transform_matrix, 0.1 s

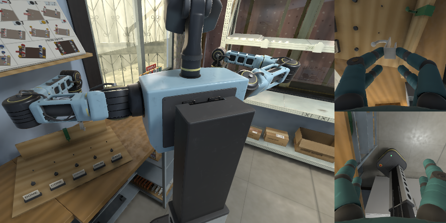R 348 -300 271, 0 0 -100, -68 -73 0, 112, tips 19 -66 131, 19 66 131, -19 66 131, -19 -66 131. L 434 432 193, 0 1 -100, 88 47 0, 15, tips 20 15 129, 19 -16 133, -19 -23 131, -19 23 131. Base. Camera -408 226 676, 81 -26 -52, -31 -95 0
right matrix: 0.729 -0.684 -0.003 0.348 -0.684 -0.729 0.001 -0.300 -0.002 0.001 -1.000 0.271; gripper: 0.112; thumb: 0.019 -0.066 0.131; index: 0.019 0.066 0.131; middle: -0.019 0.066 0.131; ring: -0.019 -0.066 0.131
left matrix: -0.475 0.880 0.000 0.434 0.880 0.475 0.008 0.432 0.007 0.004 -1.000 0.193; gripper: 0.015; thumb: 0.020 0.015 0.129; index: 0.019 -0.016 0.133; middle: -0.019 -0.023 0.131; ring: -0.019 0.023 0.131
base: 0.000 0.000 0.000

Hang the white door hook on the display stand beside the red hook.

right matrix: 0.729 -0.684 -0.001 0.347 -0.684 -0.729 0.001 -0.300 -0.001 0.000 -1.000 0.271
left matrix: -0.542 0.840 -0.001 0.451 0.840 0.542 -0.001 0.358 -0.001 -0.001 -1.000 0.201; gripper: 0.000; thumb: 0.020 0.010 0.127; index: 0.019 -0.006 0.130
